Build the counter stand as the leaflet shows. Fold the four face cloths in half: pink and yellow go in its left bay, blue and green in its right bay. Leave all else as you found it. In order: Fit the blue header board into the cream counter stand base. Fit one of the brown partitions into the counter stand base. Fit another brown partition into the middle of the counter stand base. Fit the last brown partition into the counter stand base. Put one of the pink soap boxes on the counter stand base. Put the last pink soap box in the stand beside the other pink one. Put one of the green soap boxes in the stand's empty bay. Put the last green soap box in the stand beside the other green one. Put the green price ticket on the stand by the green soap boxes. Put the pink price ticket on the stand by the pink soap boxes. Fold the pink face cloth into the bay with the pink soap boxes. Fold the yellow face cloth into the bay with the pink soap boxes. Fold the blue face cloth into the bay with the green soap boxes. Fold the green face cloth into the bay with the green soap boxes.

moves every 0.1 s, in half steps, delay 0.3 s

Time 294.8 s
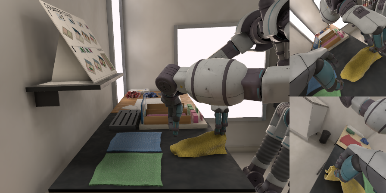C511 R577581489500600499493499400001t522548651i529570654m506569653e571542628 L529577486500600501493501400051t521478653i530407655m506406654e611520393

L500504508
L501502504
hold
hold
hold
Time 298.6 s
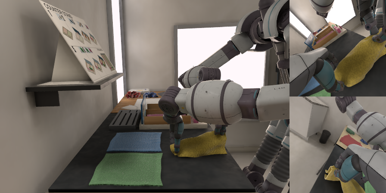C511 R577581489500600499493499400001t522548651i529570654m506569653e571542628 L531596492500600501493501400054t522478653i530404655m506404654e611529397

Lt500497500i500505500m500505500
Lt500496500i500505500m500505500
Lt500496500i500505500m500505500
Lt499496500i500505500m500505500
Lt499496500i500505500m500505500
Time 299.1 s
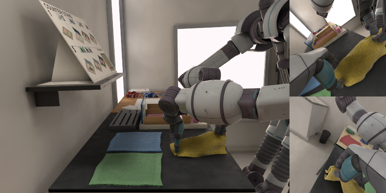C511 R577581489500600499493499400001t522548651i529570654m506569653e571542628 L531596492500600501493501400043t522474653i530411655m506411654e611529397

Lt500496500i500505500m500505500
Lt500495500i500505500m500505500
Lt500495500i500506500m500505500
Lt500495500i500506500m500505500
Lt500495500i500506500m500505500
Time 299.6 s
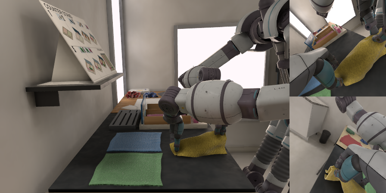C511 R577581489500600499493499400001t522548651i529570654m506569653e571542628 L531596492500600501493501400027t521468653i530420655m506420654e611529397

Lt500495500i500506500m500505500
Lt500495500i500506500m500505500
Lt500495500i500506500m500505500
Lt500495500i500506500m500505500
Lt500495500i500507500m500505500
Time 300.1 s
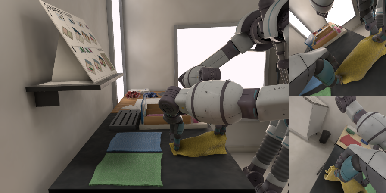C511 R577581489500600499493499400001t522548651i529570654m506569653e571542628 L531596492500600501493501400012t522461653i530428655m506427654e611529397

Lt500494500i500507499m500505500
Lt500492499m500506499
Lt500497499i500504499m500506500
Lt500490497i500508497m500503498
Lt501482495i499513496m501504498
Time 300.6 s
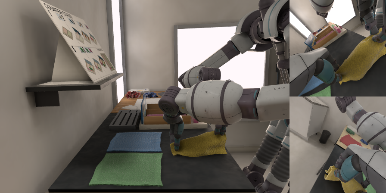C511 R577581489500600499493499400001t522548651i529570654m506569653e571542628 L531596492500600501493501400003t522457655i530434656m506434655e611529397

Lt501476492i499516494m501505496
Lt502476492i499517494m501506497
hold
Lm500506497
hold
